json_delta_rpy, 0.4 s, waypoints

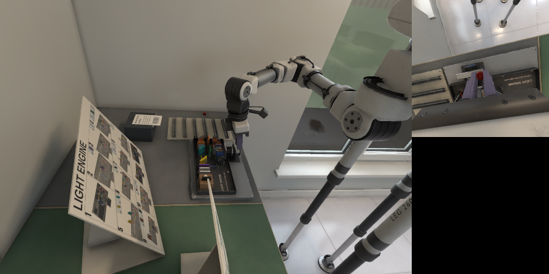R 570 -67 901, -20 -6 -98, -26 96 0, 14. Base. Camera 636 575 1389, 7 -80 -60, -98 -17 10

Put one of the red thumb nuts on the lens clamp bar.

{"arm": {"position": {"x": 0.3, "y": 0.1, "z": -10.8}, "rotation": {"roll": 0.0, "pitch": 0.0, "yaw": -0.1}, "grip": 0.00}, "base": {"forward": 0.1, "left": -0.2, "turn_left": 0.0}}
